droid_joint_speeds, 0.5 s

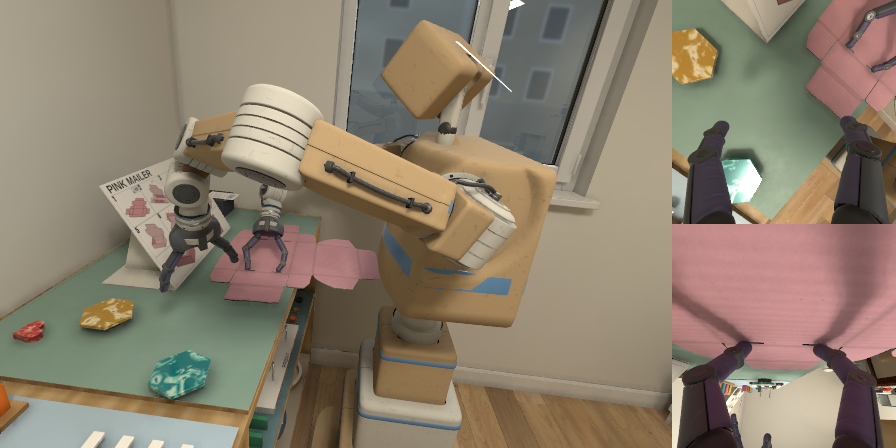R joints 80 33 -92 78 -54 23 -47, 439 -119 27, -7 64 -77, -99 -10 1, 72, tips 0 -46 146, 0 43 147. L joints 117 23 -121 85 -48 27 -153, 497 142 150, 14 -35 -93, -70 -70 16, 126, tips 0 75 146, 0 -74 147. Torso joints 480. Base. Camera 189 740 530, 6 -93 -37, -99 -9 8

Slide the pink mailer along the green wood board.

[-0.05, -0.31, 0.07, -0.03, 0.06, -0.24, 0.25, 0.44, 0.000, 0.003, 0.001, 0.000, 0.002, 0.000, 0.00, 0.00, 0.00, 0.00, 0.00, 0.00, 0.00, 0.00, 0.000, 0.000, 0.000, 0.000, 0.000, 0.000, 0.000, 0.000, 0.000, 0.000]
